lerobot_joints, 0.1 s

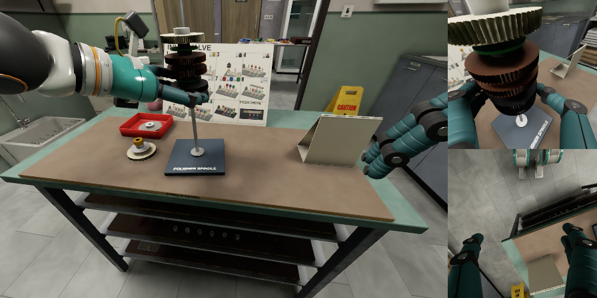R joints 98 56 -83 122 91 -79 -3, 370 -107 195, 0 0 -100, 0 100 0, 126, tips 0 -75 146, 12 74 147, -12 74 147. L joints 2 58 -13 137 9 -41 129, 452 254 191, 89 -27 -38, -34 -93 -13, 69, tips 0 28 146, 12 -59 147, -12 -55 147. Torso joints 467. Base. Camera 184 41 304, 70 38 -60, 47 -88 0
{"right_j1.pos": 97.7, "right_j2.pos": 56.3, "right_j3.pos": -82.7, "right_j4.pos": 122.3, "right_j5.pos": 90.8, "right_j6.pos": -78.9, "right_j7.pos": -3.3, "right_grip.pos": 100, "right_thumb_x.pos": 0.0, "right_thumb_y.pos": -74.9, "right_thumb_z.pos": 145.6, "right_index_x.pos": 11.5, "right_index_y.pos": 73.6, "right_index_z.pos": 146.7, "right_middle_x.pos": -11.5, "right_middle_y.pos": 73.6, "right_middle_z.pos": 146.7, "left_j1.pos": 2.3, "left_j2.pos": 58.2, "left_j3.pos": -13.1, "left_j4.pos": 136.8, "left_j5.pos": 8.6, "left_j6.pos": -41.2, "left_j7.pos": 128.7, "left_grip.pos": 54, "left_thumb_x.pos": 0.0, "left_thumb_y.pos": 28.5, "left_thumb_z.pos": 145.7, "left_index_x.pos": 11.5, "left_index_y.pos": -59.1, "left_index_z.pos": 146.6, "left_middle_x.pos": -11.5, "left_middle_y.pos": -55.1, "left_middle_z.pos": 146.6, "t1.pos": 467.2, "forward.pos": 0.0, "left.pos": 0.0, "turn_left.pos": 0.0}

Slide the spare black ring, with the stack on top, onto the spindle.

{"right_j1.pos": 97.6, "right_j2.pos": 56.3, "right_j3.pos": -82.7, "right_j4.pos": 122.4, "right_j5.pos": 90.8, "right_j6.pos": -78.8, "right_j7.pos": -3.3, "right_grip.pos": 100, "right_thumb_x.pos": 0.0, "right_thumb_y.pos": -74.9, "right_thumb_z.pos": 145.6, "right_index_x.pos": 11.5, "right_index_y.pos": 73.6, "right_index_z.pos": 146.8, "right_middle_x.pos": -11.5, "right_middle_y.pos": 73.6, "right_middle_z.pos": 146.8, "left_j1.pos": 1.4, "left_j2.pos": 56.3, "left_j3.pos": -14.1, "left_j4.pos": 135.2, "left_j5.pos": 6.7, "left_j6.pos": -39.4, "left_j7.pos": 127.8, "left_grip.pos": 43, "left_thumb_x.pos": 0.0, "left_thumb_y.pos": 16.8, "left_thumb_z.pos": 143.1, "left_index_x.pos": 11.5, "left_index_y.pos": -58.1, "left_index_z.pos": 146.5, "left_middle_x.pos": -11.5, "left_middle_y.pos": -36.6, "left_middle_z.pos": 146.9, "t1.pos": 467.2, "forward.pos": -0.1, "left.pos": -0.1, "turn_left.pos": 0.0}
